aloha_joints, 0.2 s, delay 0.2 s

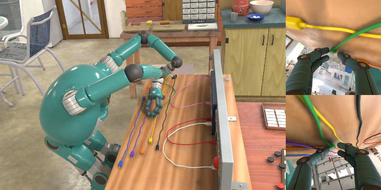R joints 150 17 -110 82 121 -108 111, 432 -28 843, -5 -73 -69, 89 -35 30, 20, tips 0 -19 145, 12 18 147, -12 18 147. L joints 146 85 -128 102 121 -111 128, 360 399 841, -70 26 -67, -7 -95 -30, 20, tips 0 19 145, 12 -18 146, -12 -18 146. Torso joints 299. Base. Camera 800 -1381 1717, -25 84 -47, 97 24 -8
[2.554, 1.478, -2.235, 1.787, 2.104, -1.937, 2.240, 0.16, 0.000, 0.019, 0.145, 0.012, -0.018, 0.146, -0.012, -0.018, 0.146, 2.616, 0.291, -1.926, 1.427, 2.108, -1.891, 1.930, 0.16, 0.000, -0.019, 0.145, 0.012, 0.018, 0.147, -0.012, 0.018, 0.147, 0.299, 0.000, 0.000, 0.000]

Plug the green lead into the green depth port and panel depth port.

[2.550, 1.477, -2.235, 1.787, 2.101, -1.931, 2.238, 0.09, 0.000, 0.015, 0.145, 0.012, -0.014, 0.146, -0.012, -0.013, 0.146, 2.611, 0.290, -1.927, 1.429, 2.106, -1.886, 1.933, 0.08, 0.000, -0.014, 0.146, 0.012, 0.013, 0.147, -0.012, 0.013, 0.147, 0.299, 0.000, 0.000, 0.000]
